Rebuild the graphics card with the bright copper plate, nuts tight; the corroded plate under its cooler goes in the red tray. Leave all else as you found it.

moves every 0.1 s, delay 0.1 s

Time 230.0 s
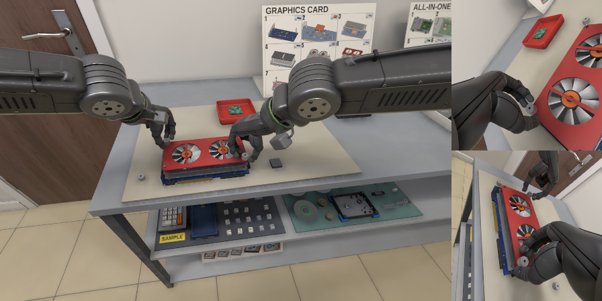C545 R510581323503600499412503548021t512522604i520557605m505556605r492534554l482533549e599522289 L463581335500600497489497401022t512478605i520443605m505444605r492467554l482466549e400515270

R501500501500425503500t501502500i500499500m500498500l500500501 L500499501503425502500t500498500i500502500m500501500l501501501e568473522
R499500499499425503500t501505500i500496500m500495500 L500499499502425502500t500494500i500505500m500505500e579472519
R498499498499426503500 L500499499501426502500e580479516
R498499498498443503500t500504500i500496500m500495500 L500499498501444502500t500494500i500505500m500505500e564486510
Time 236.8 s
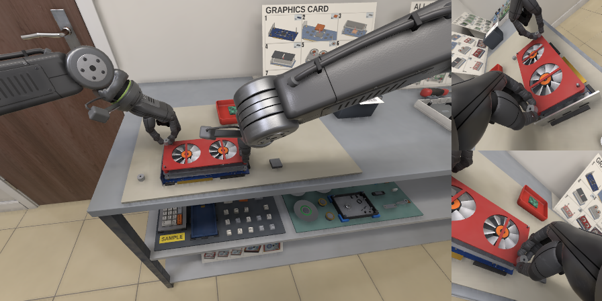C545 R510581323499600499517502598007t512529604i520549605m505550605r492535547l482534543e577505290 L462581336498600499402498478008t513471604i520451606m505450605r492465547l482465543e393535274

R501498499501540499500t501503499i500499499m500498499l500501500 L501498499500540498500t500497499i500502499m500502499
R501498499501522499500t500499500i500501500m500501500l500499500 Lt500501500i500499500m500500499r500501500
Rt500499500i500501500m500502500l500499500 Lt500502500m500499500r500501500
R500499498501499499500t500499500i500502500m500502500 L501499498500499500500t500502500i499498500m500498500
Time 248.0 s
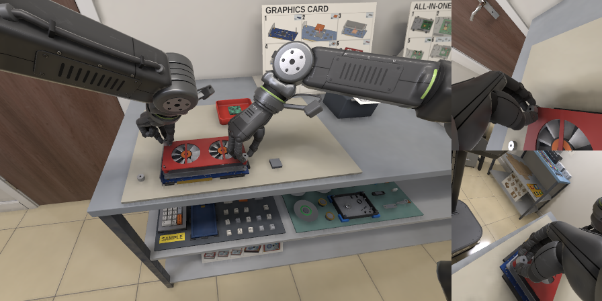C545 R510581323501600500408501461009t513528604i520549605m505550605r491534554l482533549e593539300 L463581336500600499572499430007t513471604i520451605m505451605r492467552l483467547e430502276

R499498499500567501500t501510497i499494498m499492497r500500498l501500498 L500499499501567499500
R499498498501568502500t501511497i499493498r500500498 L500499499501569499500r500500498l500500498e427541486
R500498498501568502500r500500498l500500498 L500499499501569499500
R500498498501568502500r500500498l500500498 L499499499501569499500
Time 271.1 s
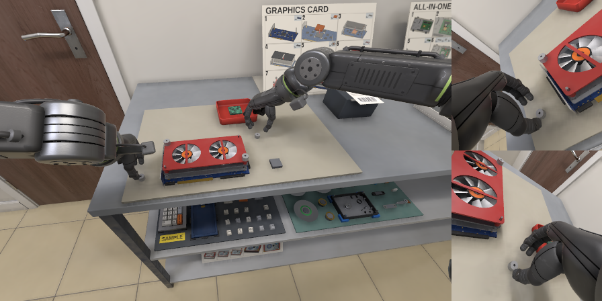C545 R522586355500600500411500545030t512518605i520560605m506561605r492534556l482533550e597536296 L449586317500600500523500403030t513482604i520440606m505439605r492467556l482467550e392516260

R500514499 L500514499
R500511499t501504500i500497500m500497500 L500512498t499497500i500504500m500503500
R500508499t501506500i500495500m500495500 L500508499t499495500i500506500m500505500
Rt500506500i500494500m500495500 Li500506500m500505500
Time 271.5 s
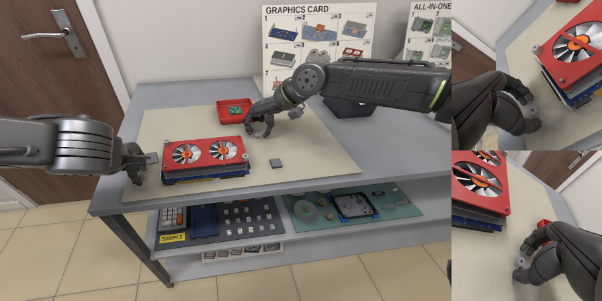C545 R522592355500600500411500545029t512519605i520560605m506560605r492534556l482533550e597537296 L449592317500600499523499403029t513482604i520440606m505439605r492467556l482467550e392518262

Rt500506500i500494500m500494500 Lt500495500i500507500m500505500
Rt500505500i500494500m500494500 Lt500496500i500506500m500505500
Rt500506500i500494500m500494500 Lt500496500i500507500m500505500
Rt500507500i500494500m500494500 Lt500496500i500507500m500505500
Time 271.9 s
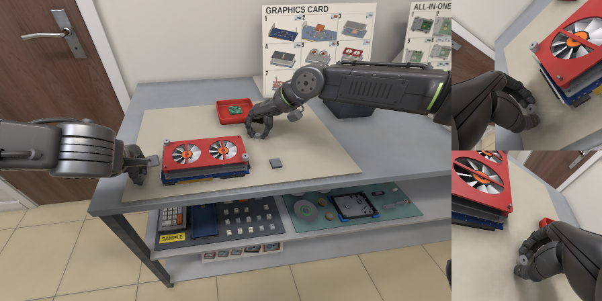C545 R522593355500600500411500545015t513525605i520553606m506553606r492534556l482533550e597537297 L449593317500600500523500403016t512476604i520448606m505446605r492467556l482467550e392519263

Rt500507499i500494500m500494500 Lt500496500i499507499m500505500
Rt500504499i500494500m500499500 Lt501500500i499503499m500505500
Rt500509497i499497498m499497498 Lm500506500
Rt501514496i498496498m499495497r500500498l500500499 Lt501493498i499505498m500502498
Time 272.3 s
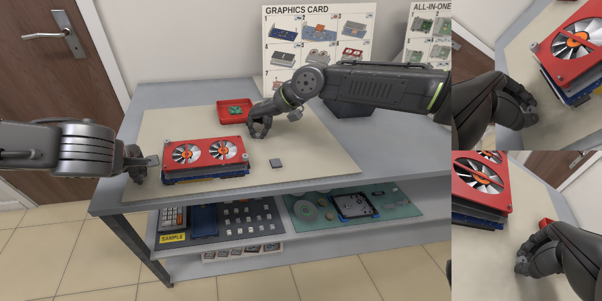C545 R522593355500600500411500545009t513526606i521548606m506549606r492534556l482533550e597537297 L449593317500600500523500403010t512474605i520453606m505451606r492467556l482467550e392519263

R500500499t502519494i498494497m499492496l501500498 Lt501487496i499507498m500502498r500500498l500500498
Rt502517495m500493497r500500497 Lt501484495i499508497m500503497
R500492499t502517494i499493497l501500498 L500493499t501488496i499506498m500503498r500500497
R500478499r500500498l500500498 L500481499t501490497m500504498l500500498e501490492
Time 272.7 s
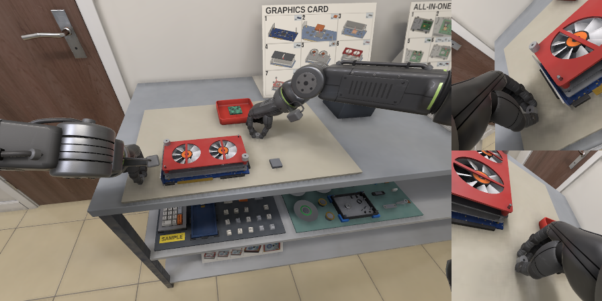C545 R522593355500600500411501545007t513528605i520548606m505549606r492534554l483533548e597537297 L449593317500600499523499403008t512473604i521454606m505452605r492467554l482467549e392519263

R500466499r500500498l500500498 L500470499i498506498r500500498e500486487
R499460498t501515495m499492496r500500498l500500498 L500464498r500500498l501500498e500485485
R495464495500493500500 L503465498501497500500e504485489
R490472491500482500500m499491496r500500498l500501498 L507470499500493500500t502490498r500500498l500500498e511483497
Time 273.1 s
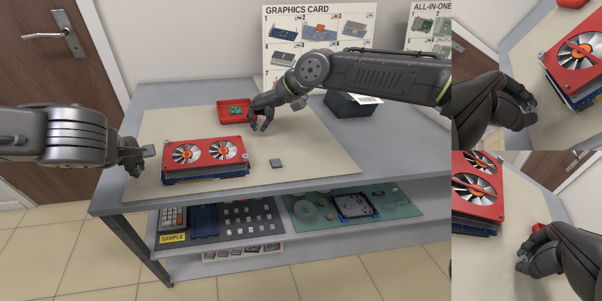C545 R522584355500600500411500545007t513529605i521548605m505550606r492534551l482533546e597534296 L449585317500600500523500403008t512472604i521454606m506451605r492467552l482467547e391516259

R485482487500470500500 L514478499500485500500e524478508
R480490482500459500500 L521487499500476500500r499500498l500500498e546465515
R476496479500452501500r500501498l500501499 L528493498500467500500e569454518
R474498477500449501500 L534496498500460500500t503488496i498508498m499506498r500499498l500499499e587451517
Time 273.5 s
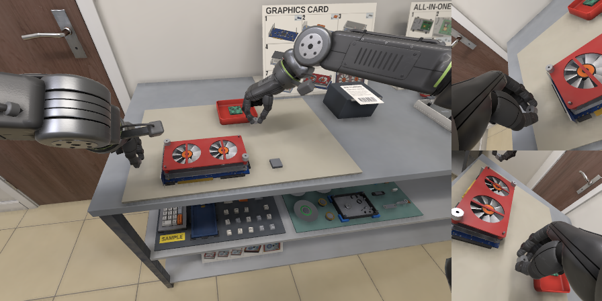C545 R518577352501600500402501519006t513529605i521547605m504549606r492534549l482534544e594534298 L453577317500600500537499407008t512473605i521454606m506451605r492467550l482467545e398508260

R475500478499451501500 L533499498500460501500t503486495i497508497m499506497l500499499e586461515
R478501480499457501500 L528501498501466501500i497509497r500499499e572476513
R483502485499468501500r499501499l500501499 L520502498501476500500m500506497r500499499l500499499e548489510
R489501490500481500500
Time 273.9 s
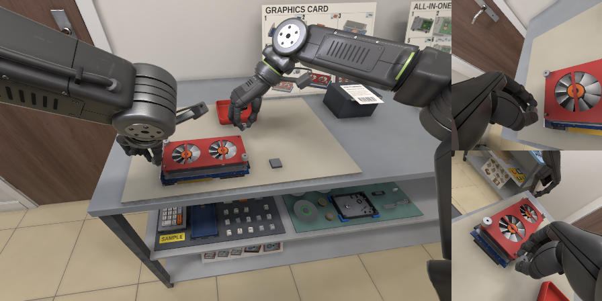C545 R510577345500600500406500465006t513529605i521547605m504549606r492535548l482534544e584538305 L463577317500600499572500430007t512472604i520454606m505452605r492466548l482466543e424495265

hold
hold
Lt502490497i498507497m500504498r499499499
hold
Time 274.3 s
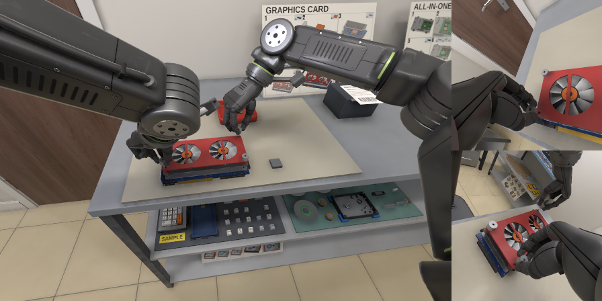C545 R507578343500600500413500450006t513529605i521547605m504549606r491535547l482535543e580538307 L466577316500600500579500439007t512472604i521454606m505452605r492465547l482465543e430494266

R500500500
R501502500 L499502500r500499500
R502504500 L499504500
R502505500 L499505500
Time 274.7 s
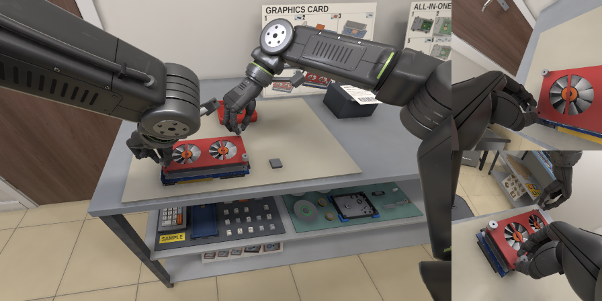C545 R507578343500600500413500450006t513529605i521547605m504549606r491535547l482535543e580538307 L466578316501600500579500439008t512473604i520453606m506452605r491464547l482465543e430494267

R501505499 L499505500
R500504499 L499504499
L499503499
R499502499t500515495i498492497r500501500 L499502499
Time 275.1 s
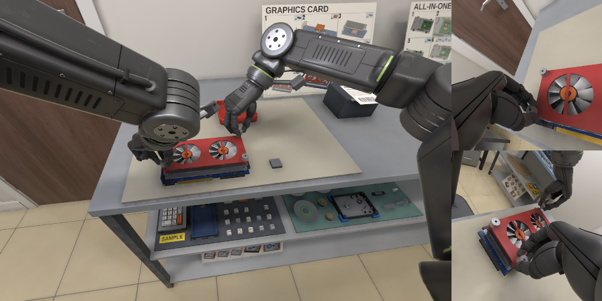C545 R508580343500600500413500450006t513529605i521547605m504549606r491535547l482535543e580539307 L466579317501600500579500439008t512473604i520453606m506452605r492464547l482465543e430494268

hold
hold
R500500498 L500500498
hold
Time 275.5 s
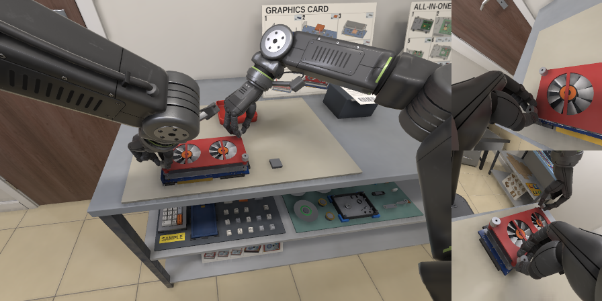C545 R508580343500600500413500450006t512529605i521547605m504549606r491536547l482535543e580540307 L466580317501600500579500439008t512473604i520453606m506452605r492464547l482465543e431495268

R501500498 L501500498
R501500499 L501500500
R501500500
R500500501 L499500501
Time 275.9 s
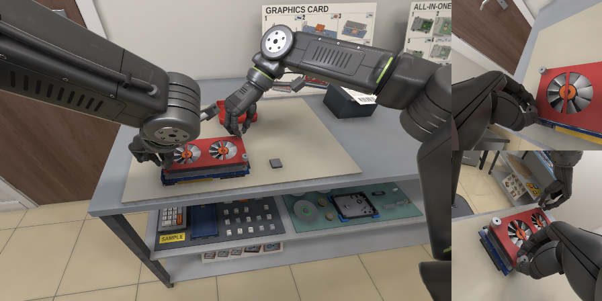C545 R508580343500600500413500450006t512529605i520547605m504549606r491536547l482535543e581540307 L466580317501600500579500439008t512473604i520453606m506452605r492464547l482465543e431495268

R498501500
L498501499
R498501498
R499501498 L499501498
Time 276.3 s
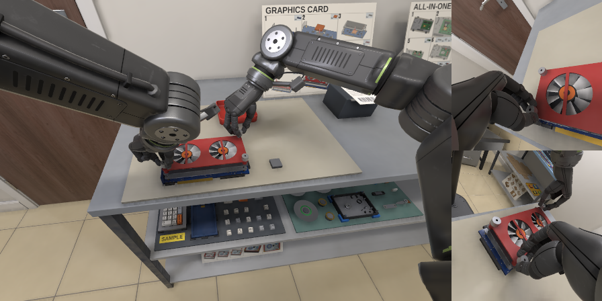C545 R508580343500600500413500450006t512529605i520547605m504549606r491536547l482535543e580540307 L466580317500600500579500439008t512473604i520453606m506452605r492464547l482465543e431495268

R500501498 L500500498
R500502499
L500500499
L500501499
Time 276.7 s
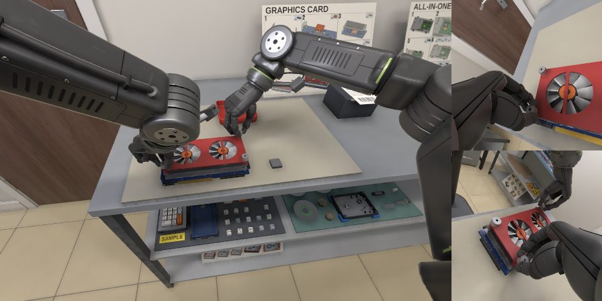C545 R508580343500600500413500450006t512529605i520546605m504549605r491536547l482535543e581540307 L466581317501600500579500439008t513473604i521453606m506451605r492464547l482465543e431495268

hold
R499502499
hold
Lt501490497m499504499
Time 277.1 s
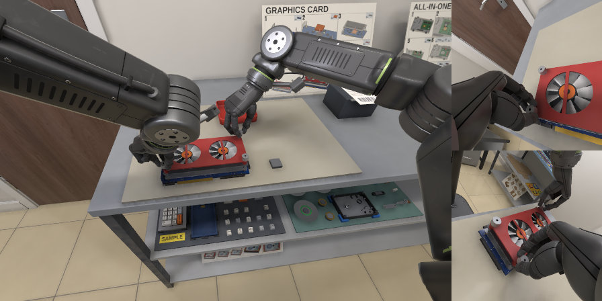C545 R508581343500600500413500450006t512529605i520546605m504549605r491536547l482535543e581540307 L466581317500600500579500439008t513472604i521453606m506451605r492464547l482465543e431495269

hold
hold
R499501499500492500500e491496503
R499499499500486500500e484483502 Lt501489497
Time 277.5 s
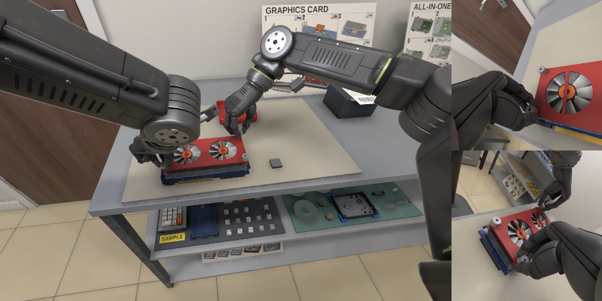C545 R508581343500600500413500450006t512529605i520546605m504549605r491536547l482535543e581540307 L466581317500600500579500439007t512472604i520453606m505451605r492464547l482465543e431495269

R500496499500490500500
R500493499500499500500e495482497 Lm500505498
R500490499500507500500
R500489499500510500500
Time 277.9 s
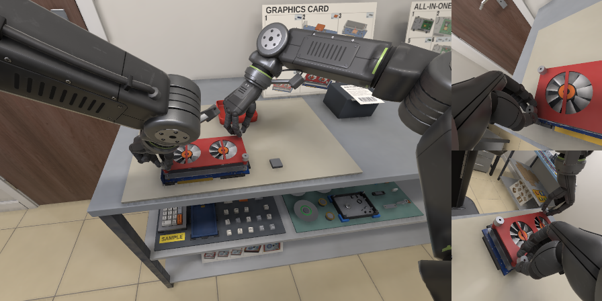C545 R508580343500600500418500442006t512529605i520546605m504549606r491536547l482535543e578535307 L466581317501600500579500439007t512472604i520453606m505451605r492464547l482465543e431495268

R500492499500508500500
hold
hold
hold
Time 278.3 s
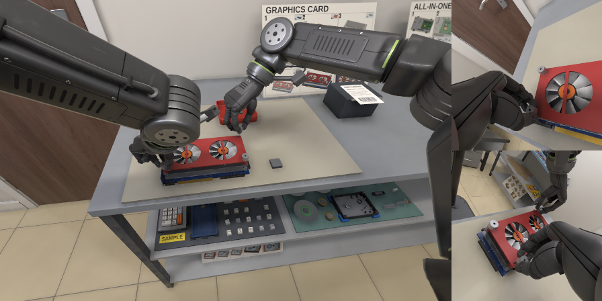C545 R508577343500600500414500450006t512529605i520546605m504549606r491536547l482535543e579533306 L466581317500600500579500439007t512472604i520453606m505451605r492464547l482465543e431495268

hold
R500502498
R500505497
R500506497
R500505498
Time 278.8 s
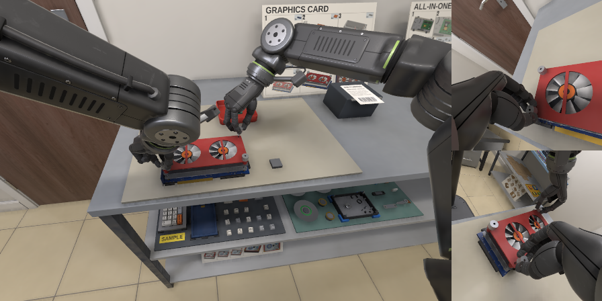C545 R508578343500600500413500450006t512529605i520546605m504549606r491536547l482535543e580533306 L466581317500600500579500439007t512472604i520453606m505451605r492464547l482465543e431495268

R500504498
R500503499
R499502498
hold
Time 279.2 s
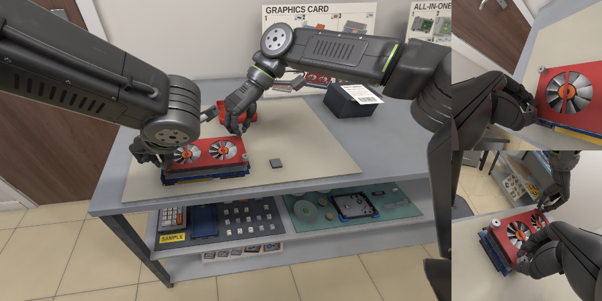C545 R508580342500600500413500450006t512529605i520546605m504549606r491536547l482535543e580534306 L466581317500600500579500439007t512472604i520453606m505451605r492464547l482465543e431495268

R500501498
hold
R501500499
R501500500
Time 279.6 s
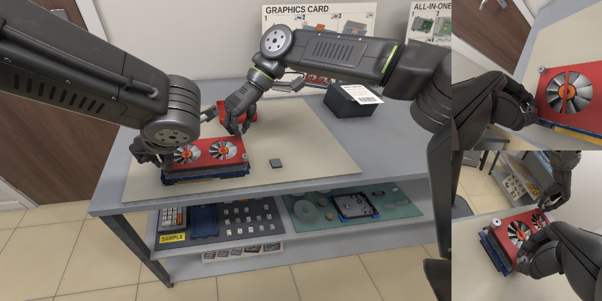C545 R508580342500600500413500450006t512529605i520546605m504549606r491536547l482535543e580534306 L466581317500600500579500439007t512472604i520453606m505451605r492464547l482465543e431495268

R500500501
R499500500 Lt502488496
R498500499
R498500498
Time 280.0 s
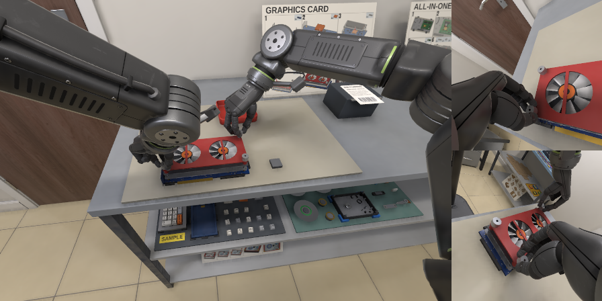C545 R508580343500600500413500450006t512529605i520546605m504549606r491536547l482535543e580534306 L466581317500600500579500439007t512472604i520453606m505451605r492464547l482465543e431495268

R499500497t500511497i498496499m501494497
R500500497
R501500498
R501501499t501512496
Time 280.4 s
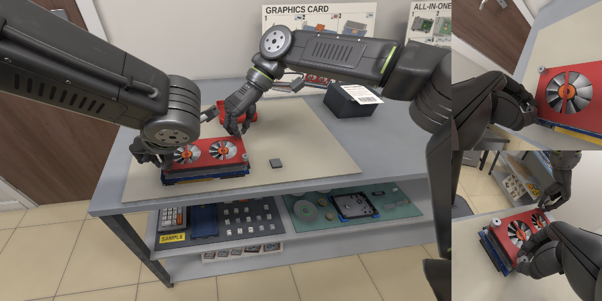C545 R508580342500600500413500450007t512528605i520547605m505549606r491536547l482535543e580534306 L466581317501600500579500439007t512472604i520453606m505451605r492464547l482465543e431495268

hold
R500501500t502514496m499492497
Rt502515495i499494497
R500501499i499493497m499491496
